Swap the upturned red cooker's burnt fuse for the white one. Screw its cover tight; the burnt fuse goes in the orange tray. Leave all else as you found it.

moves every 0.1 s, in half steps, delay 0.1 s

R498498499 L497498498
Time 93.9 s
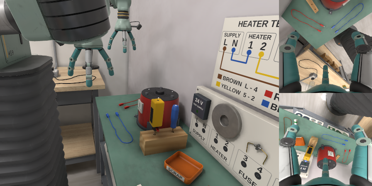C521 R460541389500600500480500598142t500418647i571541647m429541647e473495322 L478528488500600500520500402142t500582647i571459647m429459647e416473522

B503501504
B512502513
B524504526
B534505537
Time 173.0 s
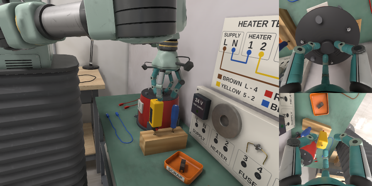C521 R523554388500600500402500481054t500465647i530517647m470517647e500494322 L530572454500600500445500584042t500535645i521487646m476486646e466504485

R488496535500388500500 L454404532486520485500i508496500m495497500
R489496534501400498500 L436430551480530477500t500498501i507496500
R489496531500416500500 L424466562476536471500m497498500
R492496526500428500500e508482524 L417492569475540466500
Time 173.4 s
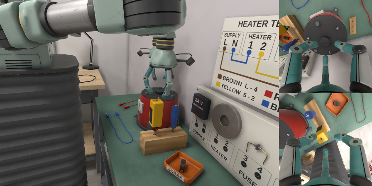C521 R521554395500600500438500422054t500465647i530518647m469518647e503491327 L524556459508599492455511589052t500536646i528484646m471484646e459494502

R494496520500442500500e507488522 L405500576475546459500
R494498513500456500500e506494516 L393500582475550452500
R494498505500476500500e505502511 L384500588477552445500
Re503500507 L384500588479550442500
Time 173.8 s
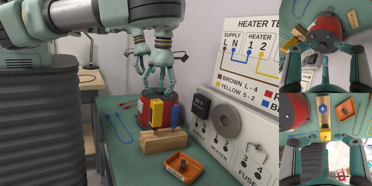C521 R520554399500600500474500404054t500465647i530518647m469518647e504489331 L508555473528592471488533594054t500535646i530483646m470482646e437502533

L388500586482546442500
L401500578485540444500
L426500559489528456500
L453500538494518469500
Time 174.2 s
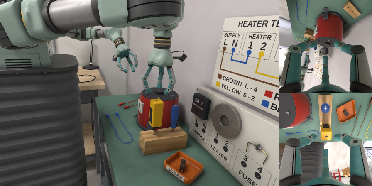C521 R520553399500600500478500403054t500465647i530518647m469518647e504489331 L489555488547573450529541586054t500535646i530483646m470482646e400514552

L479498517
L492498504
hold
L498498496500500500500
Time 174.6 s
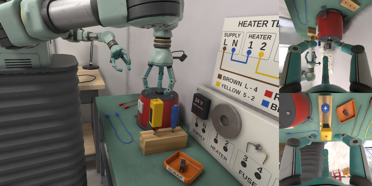C521 R520553399500600500477500403054t500465647i530518647m469518647e504489331 L483555493552565444542538583054t500535646i530483646m470482646e387517554

L497498498
hold
hold
R498498499
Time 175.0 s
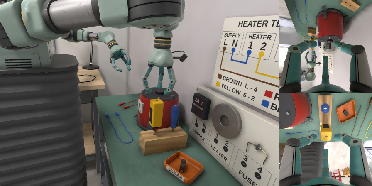C521 R520553399500600499477500403054t500465647i530518647m469518647e504489331 L483555493552564444542538583054t500535646i530483646m470482646e387517554

R499500497 L502498497
R501500496 L503500495
hold
L498498496
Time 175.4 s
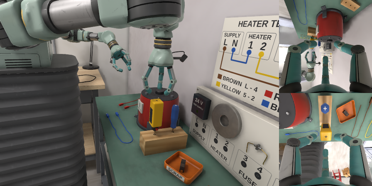C521 R520554399500600500478500403054t500465647i530518647m469518647e504489331 L483555493552565444542538583054t500535646i530483646m470482646e388517554

hold
hold
hold
R497516498 Lt500495500i496502500m503502500
R496538495
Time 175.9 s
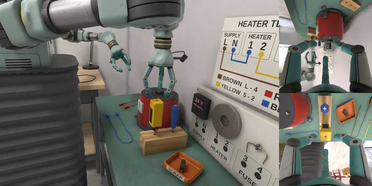C521 R520554399500600500477500403054t500465647i530518647m469518647e504489331 L483555493552565444542538583054t500535646i530483646m470482646e388517554

R495570494502500501500
R498588496503500499500 Lt500495500i496502500m503502500
R498598499 Lt500495500i497502500m503502500
R500598500 Li497502500m503502500
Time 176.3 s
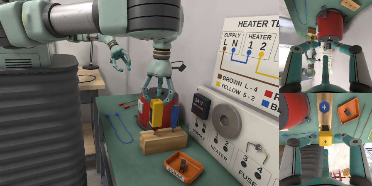C521 R520565399499600500477500403054t500465647i530518647m469518647e504495330 L483555493552565444542538583045t500529646i526485646m473484646e388517554

R500588500 Lt500495500i497502500m503502500
R500574500 Lt500496500i497502500m503502500
R500552500 Lt500496500i497502500m503502500
R499534502 Lt500495500i497502500m503502500
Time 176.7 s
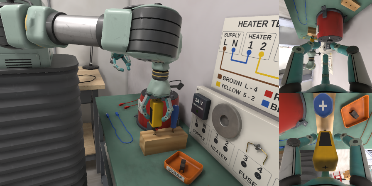C521 R520582399500600500477500403054t500465647i530518647m469518647e505505332 L483555493552565444542538583035t500523646i523487646m476487646e388517554

R498516499 Li496502500m503502500
Lt500496500m503502500
Lt500495500i496502500m503502500
Li496502500m503502500
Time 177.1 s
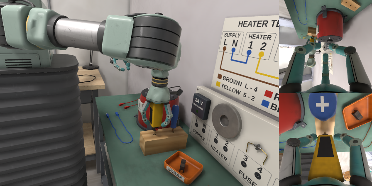C521 R521587399500600500477500403054t500465647i530518647m469518647e506508332 L483555493552565444542538583026t500518646i519489646m480489646e388517554

Lt500495500m503502500
Lt500495500i496502500m503502500
Rt500505500i496498500m504498500 Li496502500m504502500
R498498499i495497500m505497500 Lt500495500i496502500
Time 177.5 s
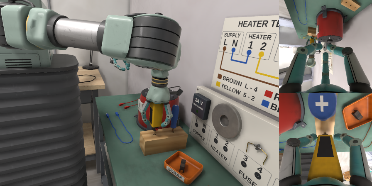C521 R520587399500600501477501403054t500465647i530518647m469518647e506508332 L483555493552565444542538583017t500513646i515491646m483491646e388517554

Rt500506500m505497500 Lt500495500i496502500m504502500
Rt500500499i495497500m505497500 Lt500495500i496502500m504502500
Ri500499500m502499500 Lt500496500i496503500
Rt500513496i485491494m515491494 Lt500497500i496503500m504502500
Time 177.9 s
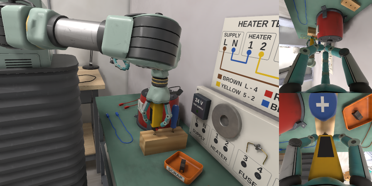C521 R521587399500600501477501403047t500468647i527516647m474515647e506508332 L483555493552565444542538583007t500507647i511493646m487493646e388517554

Rt500526490i472483484m528484484 Li496503500m504502500
Rt500534484i462478474m537479474 Li495503500
R498494499m535480475 Li495503499m504502500
R498482499m534480477 Lm504502500
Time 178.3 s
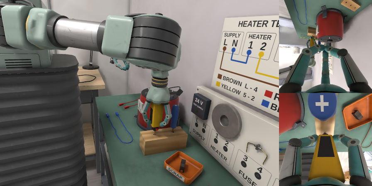C521 R520587399500600501477501403042t500470646i525515646m477513646e506508332 L483555493552565444542538583001t500505647i508495648m490495647e388517554

R498464499i465477476 L499496494m505503500
R498436499t500530485 L501494481496506499500m502501499
R498410499 L507490461494512498500t500495497i493505496m505503496
R496386499 L517484429488524497500m505503496
